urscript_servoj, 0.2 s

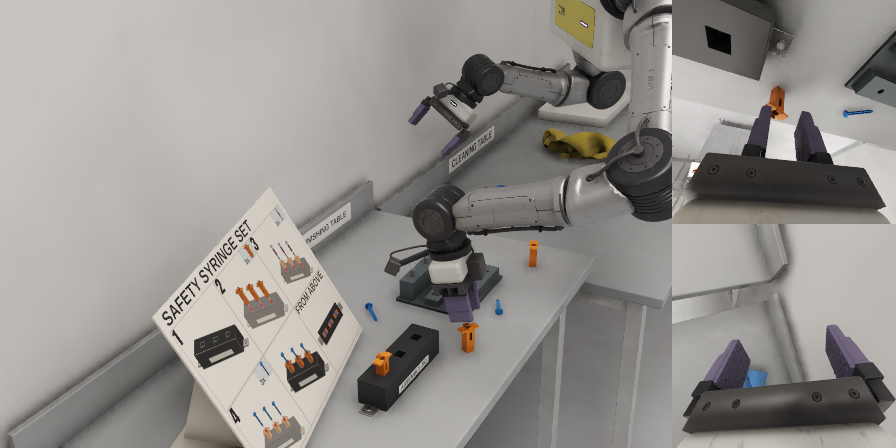R joints -28 17 -9 140 -3 -68 148, 314 -238 151, 67 0 -74, 58 -62 52, 94. L joints 29 58 -59 100 -121 86 10, 384 385 74, -20 11 -97, -48 -88 0, 31. Torso joints 561. Base. Camera 682 1614 837, -7 -90 -43, -99 10 -5
servoj([-0.4961, 0.3005, -0.1533, 2.4371, -0.0437, -1.1928, 2.5911]) # right
rq_move(0) # right
servoj([0.5090, 1.0100, -1.0238, 1.7499, -2.1106, 1.5015, 0.1664]) # left
rq_move(170) # left
set_torso([0.561])
set_base([0.000, 0.000, 0.0000])

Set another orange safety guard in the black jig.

servoj([-0.4955, 0.3004, -0.1533, 2.4369, -0.0445, -1.1932, 2.5911]) # right
servoj([0.4015, 1.0831, -0.9336, 1.8236, -2.1312, 1.3022, 0.4254]) # left
set_base([0.000, 0.000, 0.0003])
